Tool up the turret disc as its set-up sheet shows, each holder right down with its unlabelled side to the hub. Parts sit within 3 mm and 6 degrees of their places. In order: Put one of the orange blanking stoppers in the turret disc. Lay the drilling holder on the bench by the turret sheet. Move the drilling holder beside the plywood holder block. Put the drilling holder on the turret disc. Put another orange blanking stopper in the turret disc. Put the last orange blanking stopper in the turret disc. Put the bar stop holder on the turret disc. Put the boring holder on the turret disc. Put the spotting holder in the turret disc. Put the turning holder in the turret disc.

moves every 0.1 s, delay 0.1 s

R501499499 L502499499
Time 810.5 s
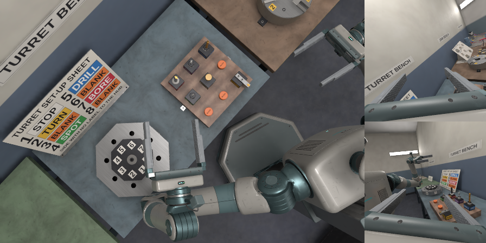C587 R609734307417507445449529581128e709802340 L497689260488507599592538508128e482764184

R501497499 L502496499
R501491499e500492500 L502490499e500492500
R502482500e500483500 L501481499e500483500
R502472500e499474502 L501472499e500473499
R502467500e498469504 L502466499e499468498
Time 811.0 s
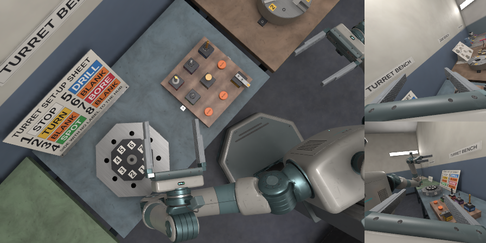C587 R609731307417507445449530581128e709800341 L497686260488507599592538508128e482762183

R502467499e498469503 L502466500e499467498
R501469499e499470501 L502469500e500470499
R501470499e500471500 L502470500e500471500
R501471500e500472499 L502471499e500473501
R502475500e501475496 L502475499e501477504
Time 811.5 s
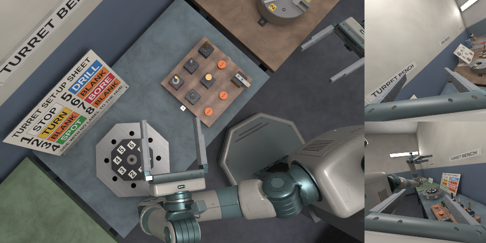C587 R609718307417507445449529581128e708787342 L497673260488507599592538508128e481749183

R502483500e502483494 L502483499e502486505
hold
hold
hold
hold
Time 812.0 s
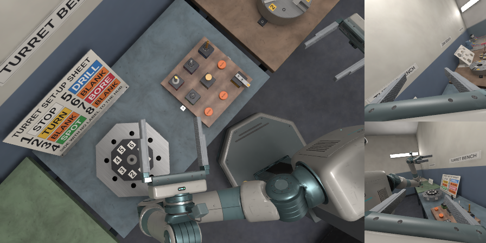C587 R610713308417507445449529581128e709781340 L497668260488507599592538508128e482743184

B500500502
B499501510
B498501523
B496502538
B495503550
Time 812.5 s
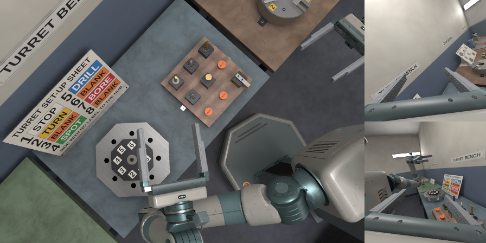C587 R606713306419507442446530579128e705781342 L496668253484507598592538512128e483743178

B494504560
B494504568
B493504573
B493504573
B493504571
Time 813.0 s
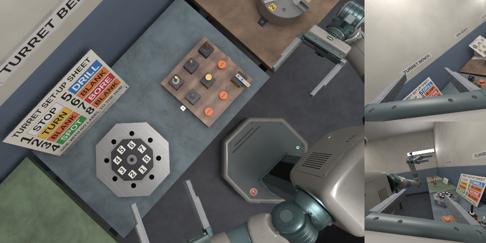C587 R586713290436507424428530563128e676781350 L492668213461507592586538534128e497743140

B494504566
B494504558
B495503546
B497502533
B499501519
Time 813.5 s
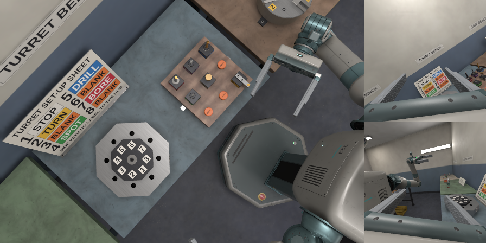C587 R573713273453507412417529547128e646781350 L497668177442507581577538552128e519743105

hold
hold
hold
hold
hold
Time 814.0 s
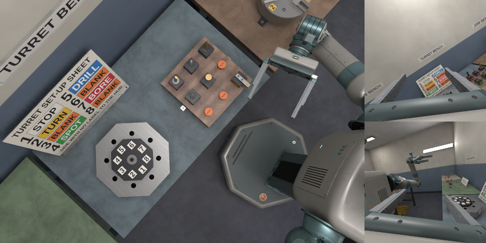C587 R571713272455507411416530545128e641781350 L498668174440507580576538553128e523743100

hold
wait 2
L502499501
L501500503
L500501506500501499500
L499502510500502498500e496502505
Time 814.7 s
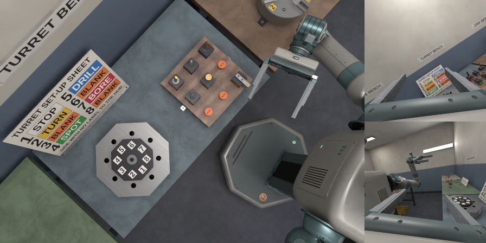C587 R571713271455507411416529545128e641781350 L498668175440507580576538553128e523743100

L498503515500504498500e494502508
L497505519500505497500e493503510
L496507524500505496500e492503511
L496509528500506496500e491503514
L496510533499507495500e489503515
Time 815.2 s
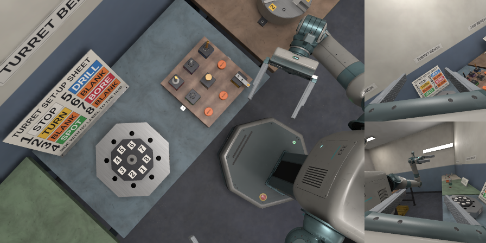C587 R571713271455507411416529545128e641780350 L496670181445510583580534549128e521744103

L497512538499508495500e488503518
L497513542499508494500e487503519
L499515546499509494500e486503522
L501516550498510494500e485502523
L503518554498511493500
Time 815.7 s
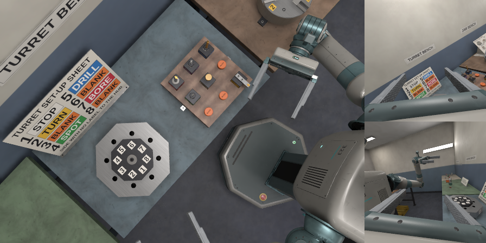C587 R571713271455507411416529545128e641780350 L494676197456515588588528539128e516745110

L506519557497511493500
L508521560497511493500
L512523562496512493500e483500530
L515524564496513493500e483500532
L519526565495513493500e483498533
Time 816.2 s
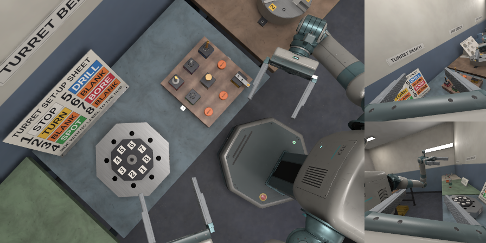C587 R571713271455507411416529545128e641780350 L496684221472523593595521524128e510745120

L523528565495513494500e485497532
L527530564494512494500e485495533
L531532563493512495500e485494533
L533533561492512495500e485493534
L536535558492512496500e486492534
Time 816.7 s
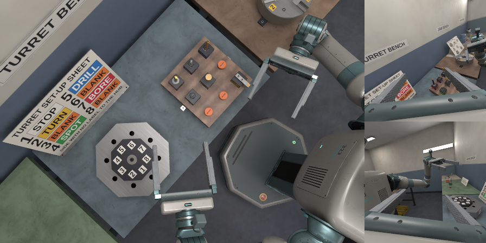C587 R571713271455507411416529545128e641780350 L505696247490532594599513506128e503743133

L537537555492512496500e488491533
L539538551491512496500e488490532
L540539546491511497500e489489531
L540540541491510498500e490489529
L539541537491510498500e492488529
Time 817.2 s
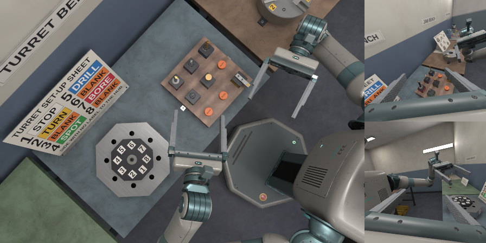C587 R571713272455507411416529545128e641780350 L519712268507543590599507488128e498739146

L538541532490509499500e492488527
L536540528490508499500e493488527
L534539523491508500500e494488524
L531537519491507500500e494488520
L528535515492506500500e496490520
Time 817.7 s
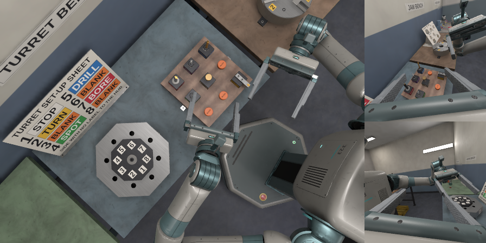C587 R572713272455507411416529545128e641780350 L533728281519554582597503476128e494734157

L524532512492505500500e496488518
L522530509493505500500e497491515
L519527506494504501500e498491514
L516523504495504501500e498493510
L513519503496503501500e498493508
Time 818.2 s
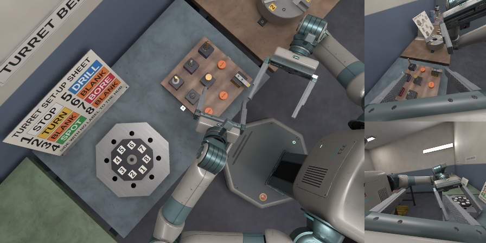C587 R572713272455507411416529545128e641780350 L542741286524562575595501469128e493730163

L510515502496502501500
L508510501
L505505500
hold
hold
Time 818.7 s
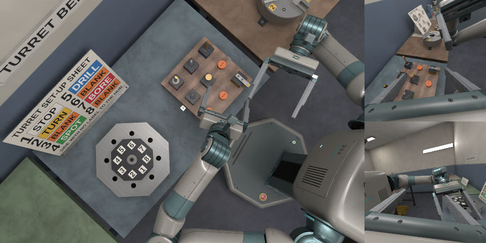C587 R572713272455507411416529545128e641780350 L545746287525565572594500467128e492728167

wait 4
L501499498
hold
hold
hold
L502505501500498500460
L503514504500495500460
L504528509500490500460
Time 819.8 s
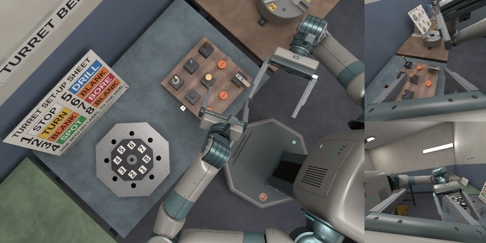C587 R572713272455507411416529545128e641780350 L545746287525565572595500467107e492728167

L504539512500485500463
L506551515500481500500e513544522
L506558517500479500500e517553523
L506560516500480500500e521556522
L505556513500482500500e524555519
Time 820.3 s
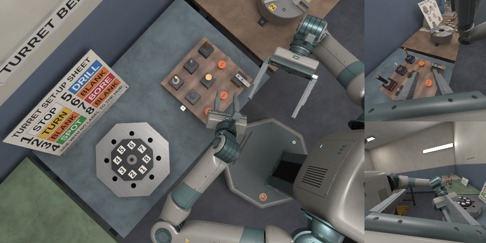C587 R572713272455507411416529545128e641780350 L547763292510566575599500486051e496741173

L504546509501487500500e521544511
L503535505501491500500e517533505
L502522502
L501513500
L500506500500499500500
